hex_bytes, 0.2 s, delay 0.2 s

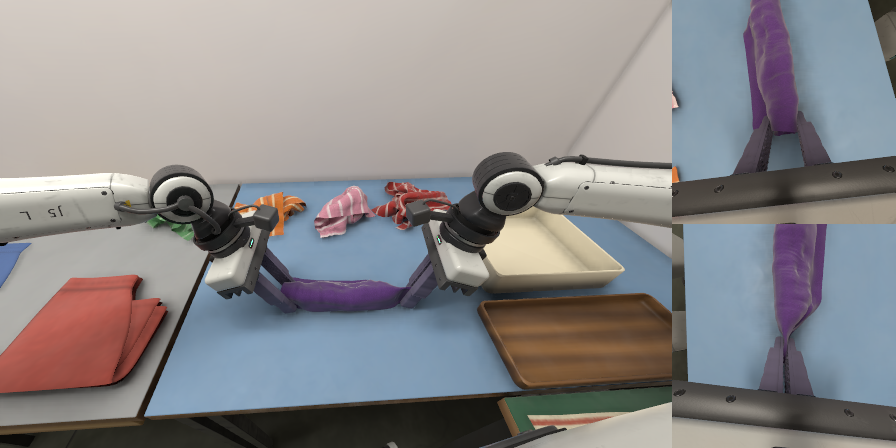R 136 409 246, -26 97 -2, 8 4 100, 4. L -88 409 250, 39 92 2, -1 3 -100, 34. Base. Head -15 42. Camera 427, 0 67 74, 100 0 0

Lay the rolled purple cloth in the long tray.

800800800800800800F9F803807801800800800BCA800800800800800
